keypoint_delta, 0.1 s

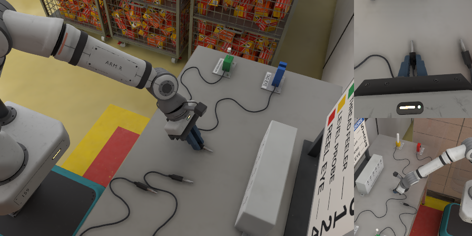R 63 694 436, 45 86 -24, -48 1 -88, 14. Base. Camera 709, 0 80 61, 100 0 0

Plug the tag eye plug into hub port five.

R500499500494499488507499513 B500500500
